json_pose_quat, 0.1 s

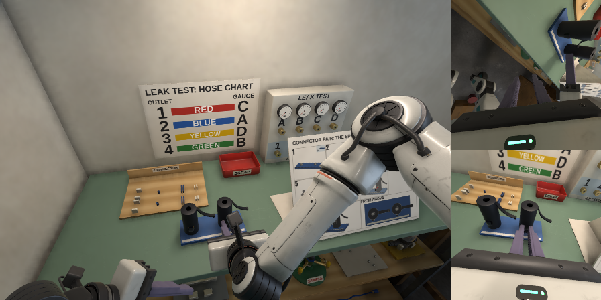R 508 -111 50, 83 -3 -56, -3 -100 0, 11. L 354 26 47, 20 -60 -78, 68 -49 55, 35. Base. Camera 156 -20 552, 80 -19 -56, -23 -97 0
{"right": {"position": [0.508, -0.111, 0.050], "rotation": [0.008, 0.883, -0.015, 0.469], "gripper": 0.011}, "left": {"position": [0.354, 0.026, 0.047], "rotation": [0.333, 0.862, 0.382, -0.029], "gripper": 0.035}, "base": [0.000, 0.000, 0.000]}

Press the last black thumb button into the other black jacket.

{"right": {"position": [0.506, -0.110, 0.049], "rotation": [0.008, 0.884, -0.015, 0.468], "gripper": 0.008}}
